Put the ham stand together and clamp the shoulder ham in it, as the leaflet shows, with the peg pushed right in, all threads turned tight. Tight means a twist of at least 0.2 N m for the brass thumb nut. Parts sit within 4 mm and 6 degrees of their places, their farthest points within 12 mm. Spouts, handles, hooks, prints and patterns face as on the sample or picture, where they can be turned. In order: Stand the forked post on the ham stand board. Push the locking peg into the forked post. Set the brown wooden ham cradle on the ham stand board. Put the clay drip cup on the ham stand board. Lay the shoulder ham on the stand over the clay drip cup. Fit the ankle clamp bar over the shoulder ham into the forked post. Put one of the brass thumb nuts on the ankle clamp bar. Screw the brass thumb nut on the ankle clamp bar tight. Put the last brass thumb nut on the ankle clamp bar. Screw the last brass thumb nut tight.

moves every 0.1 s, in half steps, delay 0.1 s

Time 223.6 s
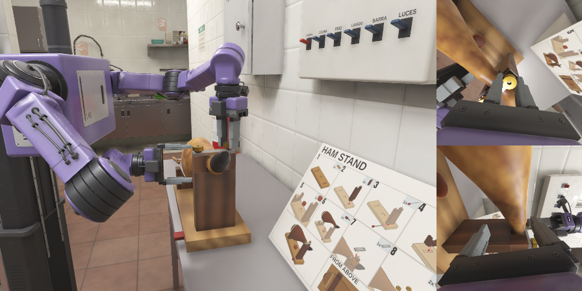C514 R479564450600501506500401516088e447549368 L505549438500600500570500429029e463511508

L502500501500550500500
L502500501500548500500
L502500501500548500500
L503500499500550500500
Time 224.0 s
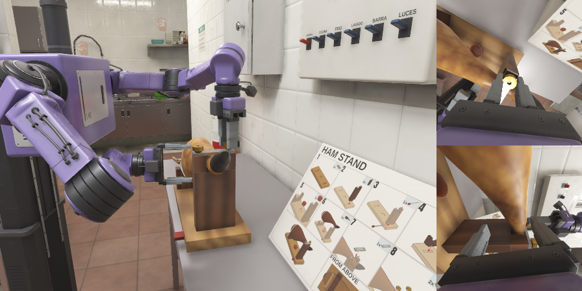C514 R479564450600501506500401516088e447549368 L505549438500600500547500412029e463509509

L503500499500550500500
L503500499500550500500
L503500499500554500500
L503500499500580500500
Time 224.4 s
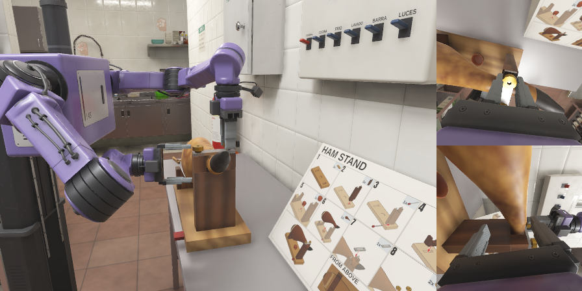C514 R479564450600501506500401516088e447549368 L505549438500600500522500402029e463508509

L503500499500610500500
L503500499500634500500
L503500499500646500500
L503500499500648500500
